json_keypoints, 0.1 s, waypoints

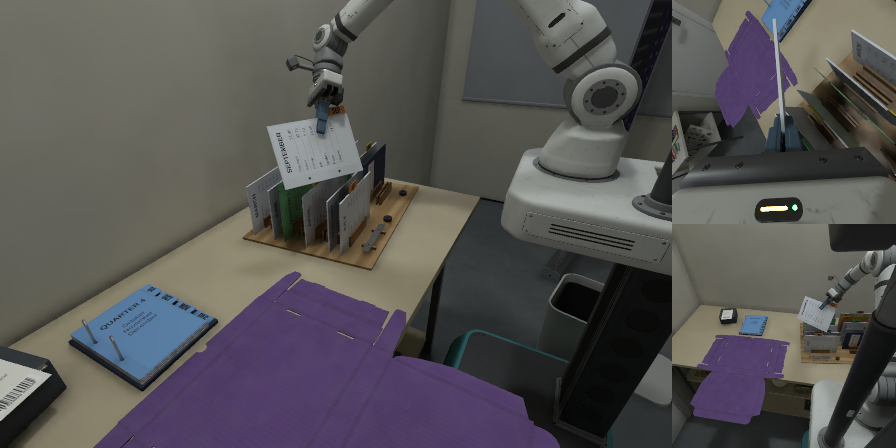R 600 199 298, -20 60 -78, 74 -42 -52, 3. Base. Camera 125 904 535, 45 -73 -51, -86 -51 -3
{"arm": {"points": [624.7, 127.3, 391.3, 591.6, 203.6, 304.1, 609.0, 193.7, 291.9]}, "base": [0.0, 0.0, 0.000]}

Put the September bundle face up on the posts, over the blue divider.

{"arm": {"points": [631.6, 154.3, 382.1, 601.8, 236.0, 298.8, 615.6, 226.9, 287.4]}, "base": [1.0, 0.0, 0.000]}
